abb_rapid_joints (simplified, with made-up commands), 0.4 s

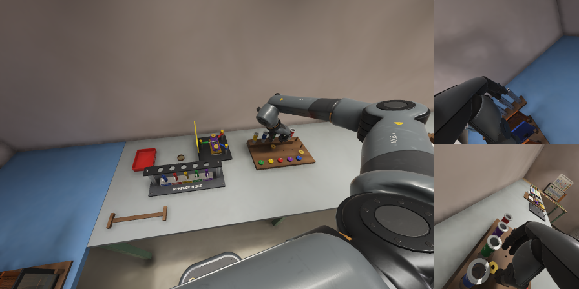R joints 62 74 -81 76 -122 83 -56, 554 -485 90, 7 -5 -100, -17 -99 4, 38, tips 17 20 123, 26 74 125, 6 74 124, -13 40 67. L joints 35 141 -62 111 -91 52 -101, 348 602 287, 0 0 -100, -23 -97 0, 96, tips 17 13 122, 29 -106 123, 6 -107 125, -18 -107 121. Torso joints 657. Base. Head -17 48. Camera 125 -23 650, 64 -20 -74, -30 -95 0
T_ROB_R: MoveAbsJ [62.3,73.9,-80.9,75.8,-121.5,83.4,-55.6], v10, fine, tool0;
T_ROB_R: g_MoveTo 38.0;
T_ROB_R: Set_thumb [16.9,19.8,123.3];
T_ROB_R: Set_index [26.0,74.3,124.8];
T_ROB_R: Set_middle [5.6,74.2,124.5];
T_ROB_R: Set_ring [-13.1,40.3,66.9];
T_ROB_L: MoveAbsJ [35.2,141.3,-61.8,111.1,-91.4,52.3,-100.8], v10, fine, tool0;
T_ROB_L: g_MoveTo 96.0;
T_ROB_L: Set_thumb [16.9,12.7,122.0];
T_ROB_L: Set_index [29.1,-106.0,123.5];
T_ROB_L: Set_middle [5.6,-106.9,124.6];
T_ROB_L: Set_ring [-18.0,-107.0,121.0];
Set_torso [656.7];
Set_base [0.0,0.0,0.0];
Set_head [-17.3,47.8];

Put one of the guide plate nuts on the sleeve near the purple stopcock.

T_ROB_R: MoveAbsJ [58.8,68.4,-82.0,69.9,-123.5,79.0,-53.8], v150, fine, tool0;
T_ROB_R: g_MoveTo 38.2;
T_ROB_R: Set_thumb [16.9,19.5,123.5];
T_ROB_R: Set_index [26.1,74.5,125.1];
T_ROB_R: Set_middle [5.6,74.0,124.8];
T_ROB_R: Set_ring [-13.1,40.1,67.3];
